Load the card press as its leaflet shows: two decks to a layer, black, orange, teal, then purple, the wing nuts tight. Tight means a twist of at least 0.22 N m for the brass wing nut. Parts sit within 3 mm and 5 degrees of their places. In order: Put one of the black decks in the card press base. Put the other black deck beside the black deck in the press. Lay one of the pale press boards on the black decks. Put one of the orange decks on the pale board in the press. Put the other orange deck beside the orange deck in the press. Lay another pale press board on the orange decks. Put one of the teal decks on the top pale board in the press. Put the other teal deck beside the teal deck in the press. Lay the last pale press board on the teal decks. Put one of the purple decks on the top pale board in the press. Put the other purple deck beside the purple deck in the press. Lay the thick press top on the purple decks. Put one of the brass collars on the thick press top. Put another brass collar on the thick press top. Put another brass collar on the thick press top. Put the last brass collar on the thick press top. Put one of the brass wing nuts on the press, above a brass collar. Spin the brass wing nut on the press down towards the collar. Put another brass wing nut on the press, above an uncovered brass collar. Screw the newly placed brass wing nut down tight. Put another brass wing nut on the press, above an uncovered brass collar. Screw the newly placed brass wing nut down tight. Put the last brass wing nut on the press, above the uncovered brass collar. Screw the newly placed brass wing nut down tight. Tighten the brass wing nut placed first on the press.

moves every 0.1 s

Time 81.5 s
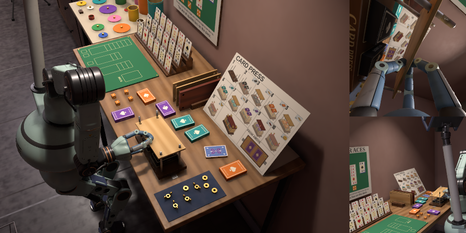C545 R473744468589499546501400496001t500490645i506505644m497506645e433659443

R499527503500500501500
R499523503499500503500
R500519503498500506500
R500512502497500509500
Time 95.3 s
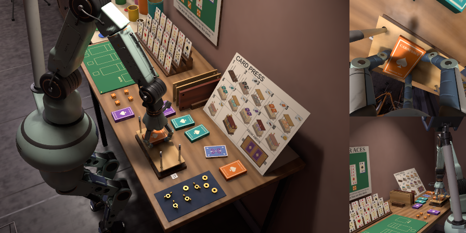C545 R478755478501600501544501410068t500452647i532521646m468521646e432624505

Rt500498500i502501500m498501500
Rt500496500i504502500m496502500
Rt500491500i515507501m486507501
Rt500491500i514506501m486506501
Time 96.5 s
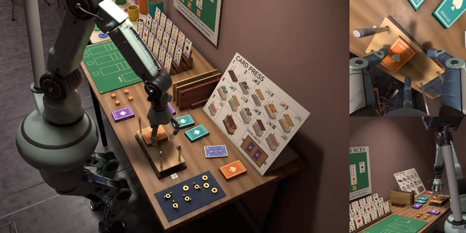C545 R485748478501600501566500425094t500445647i547528647m453527647e430623506

R529495498500465500500
R530498497500463500500
R529501495500464500500
R529502493500464500500
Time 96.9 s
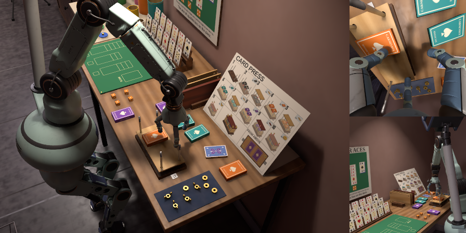C545 R498747477499600501596501471094t500445647i547528647m453527647e437627504

R530503492500463499500
R530503493500463499500
R530503492500463499500
R529504491500464499500
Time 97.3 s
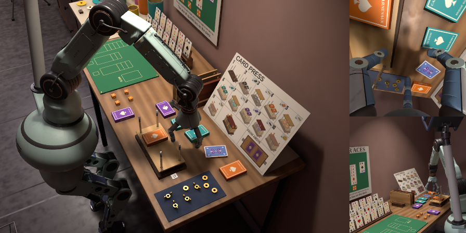C545 R511749473499600501597501526094t500445647i547528647m453527647e446634501

R527504489500464500500
R527504487500463500500
R526503486500463499500
R526503485500463499500
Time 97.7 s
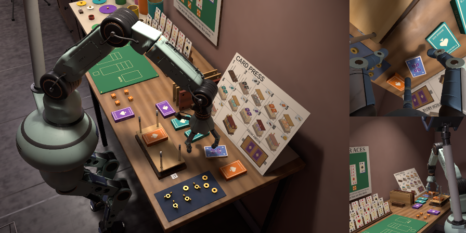C545 R522750468498600500568501573094t500445647i547528647m453527647e454642497

R526504484500463499500
R526504484500463499500
R526504484500463499500
R526504484500463499500
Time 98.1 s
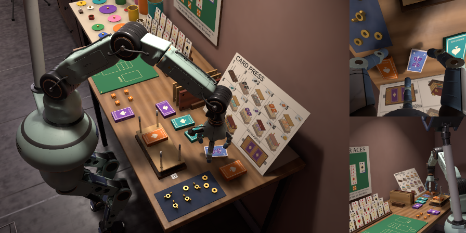C545 R534752461499600500519500598094t500445647i547528647m453527647e461651493

R526504484500464499500
R526504484500464499500
R525505484500468499500
R525507485500474499500
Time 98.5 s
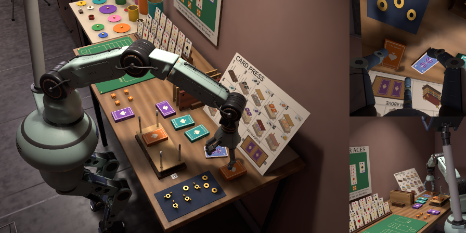C545 R545754454499600500469500595094t500445647i547528647m453527647e468664487

R520508488500483499500
R513508492500491499500
R507506496
hold
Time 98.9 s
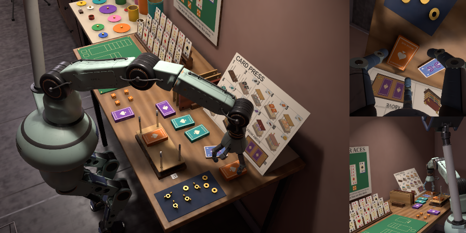C545 R550757451500600500458500591094t500445647i547528647m453527647e472675484

R501500500500500500500
hold
hold
hold
R501504500
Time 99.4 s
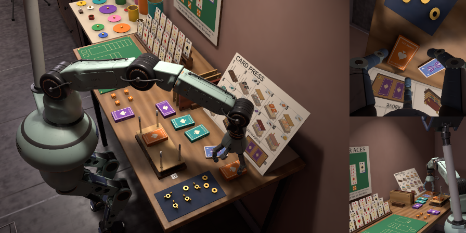C545 R551757451500600500458500591094t500445647i547528647m453527647e472675484

R503510500
R503516500500499500500
R503520500
R502516500
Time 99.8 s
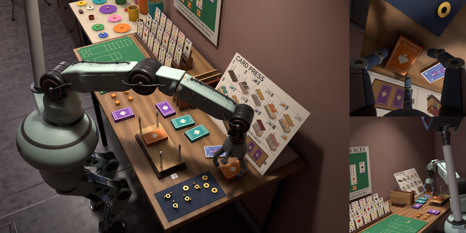C545 R552764451499600500457500590094t500445647i547528647m453527647e474680483

R500511500
R500505500
hold
hold
hold
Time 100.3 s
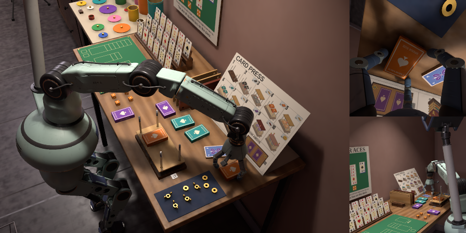C545 R552766451499600500457500590094t500445647i547528647m453527647e474682483

Rt500512500i490494500m510494500
hold
Rt500511500i490494500m510494500
Rt500501500i499499500m501499500
Rt500504499i497496499m504496499
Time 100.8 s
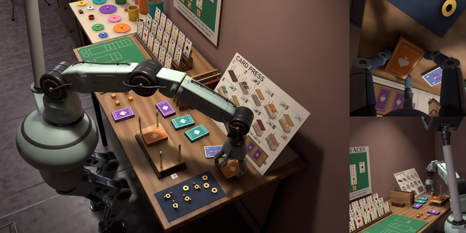C545 R552766451500600500457500590077t500453647i539524647m461524647e474681483

Rt500508498i493494498m508494498
R500497500t500510498i491493498m509493498
R500491500t500513498i490492498m509492498
R500479500i493491499m506492499
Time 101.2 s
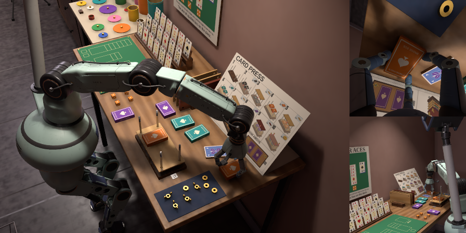C545 R552763451499600500457500590069t500453647i534522646m466523646e474681483

R500467500t500512498i496492499m504492499
R498458500i498492499m503491499
R495454501
R487456503
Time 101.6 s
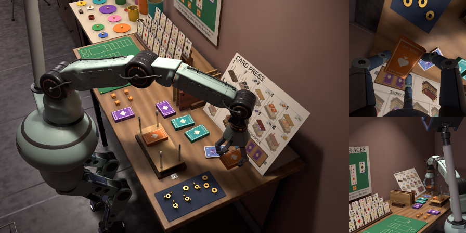C545 R550745451500600500457500590069t500453646i534522646m466522646e471673484

R476464507
R465473510i499491499m502490499
R457478512
R452481513
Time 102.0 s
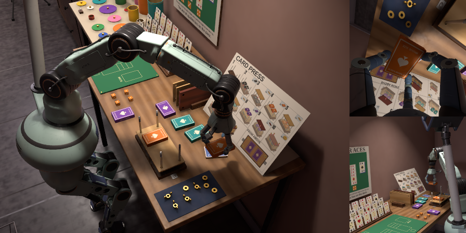C545 R534734456500600500457500590069t500452646i534521646m465521646e460651490

R451483513
R452484513
R452483513500499501500
R452485514i500491499m501491499
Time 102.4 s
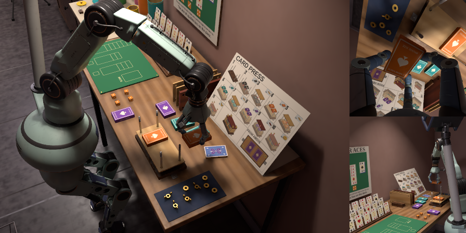C545 R513727461501600499456501590069t500452646i534521646m466521646e444632497

R452490515
R453498514
R454507512
R460518508
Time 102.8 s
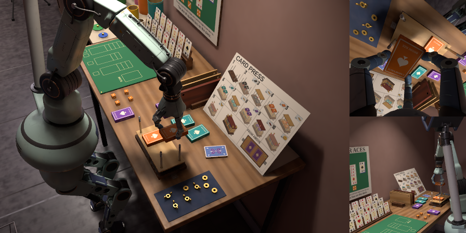C545 R493727467500600499456501590070t500452646i534521646m466521646e428622505

R469527503
R479534499
R489538497
R496534498
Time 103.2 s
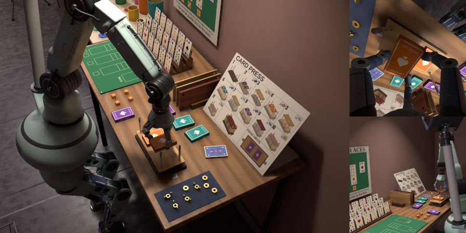C545 R484743466499600500456500590070t500452646i534521646m466521646e429623504

R499523499
R500512500
R500504500
hold
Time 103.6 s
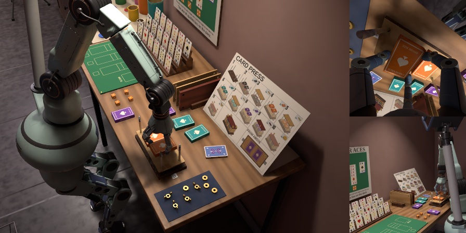C545 R484747466499600500456500590070t500452646i534521646m466521646e433625502

hold
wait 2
R500502500
R501505500
R502509499
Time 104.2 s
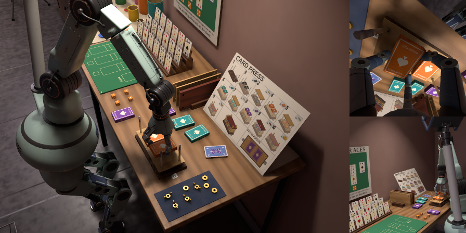C545 R485749466499600500456500590070t500452646i534521646m466521646e433625501

R503512499500500501500
R502513500
R501512500
R500508500500501500500
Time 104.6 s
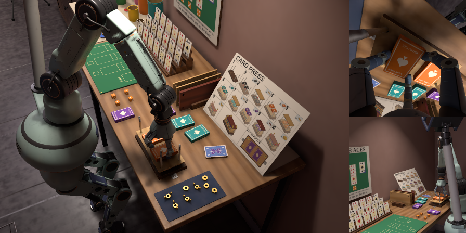C545 R485754466498600500456499590070t500452646i534521646m466521646e437628500

R500504500
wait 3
Rt500506500i500496500m501496500
Rt500499500i499500500m501500500
Rt500498500i502501500m498501500
Rt500497500i504502500m496502500
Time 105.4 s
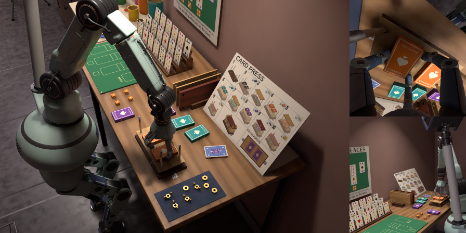C545 R485755466498600500457500590073t500449647i535522646m465522646e438628499

Rt500491500i513507500m487506500
Rt500491500i513506500
Rt500497500i509504500
Rt500503500
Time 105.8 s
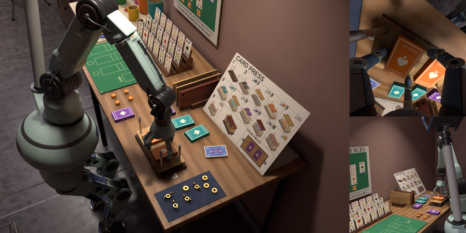C545 R485755466498600500457500590095t500442647i547527646m453528646e438628499

R500497500
R500491500m499500500
R500487500
R500486500
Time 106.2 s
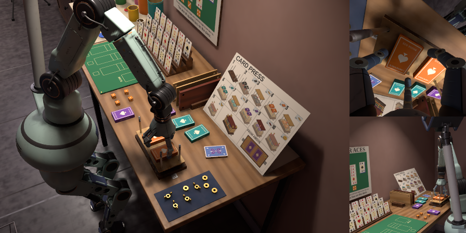C545 R485751466499600500457500590094t500445647i548528646m453528646e436627500

R500489500
R500494500
hold
hold
R502497502t500505500i494497500m506496500
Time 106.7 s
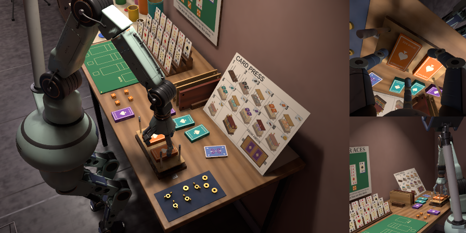C545 R485748466499600500457500590094t500445647i548528646m453528646e434626501

R504493507t500511500i489494500m511493500
R510489516t500511500i489494500m511494500
R516486526t500511500i490494500m510494500
R521485535499500499500t500512500i490494500m510494500
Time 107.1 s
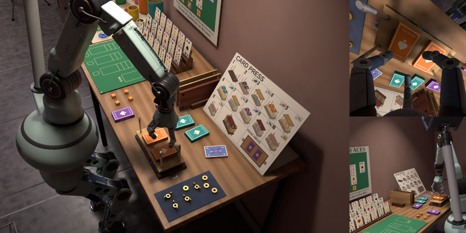C545 R490744473499600499457500590068t500457647i536521646m464521646e433624505

R525487541498500499500t500512500i490494500m510494500
R527487544498499499500t500512500i490494500m510494500
R527488544498499498500t500513500i490494500m510494500
R526488544498500498500t500511500i490494500m510494500
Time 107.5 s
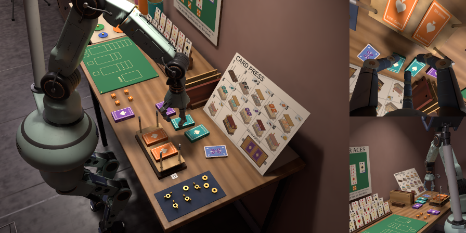C545 R501738491500600496456504590039t500473647i524514647m476514647e432624512

R527487544498500499500t500504499i496498499m504498499
R527488543498500499500t500503500i497498500m503498500
R527489543498500498500t500503499i497498499m503498499
R526490544498500498500t500507498i493496498m507496498
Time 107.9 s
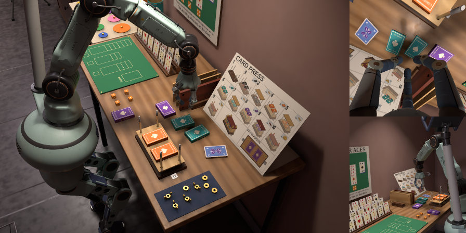C545 R512733510502600492457509590026t500480646i519511646m482510646e436626518

R526489544498500498500t500501500i499499500m501499500
R525491541t500503499i496498499m504498499
R522492535499500499500t500497501i502501501m498501501
R516495525i502501501
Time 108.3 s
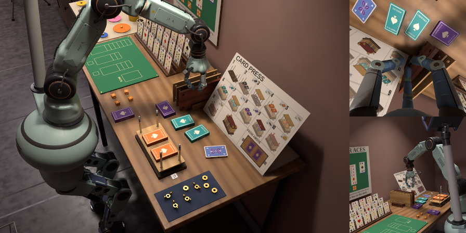C545 R523729528504599489457512589018t500483645i515509645m485508645e442631524

R509497515
R504498507
Rm499501501
hold
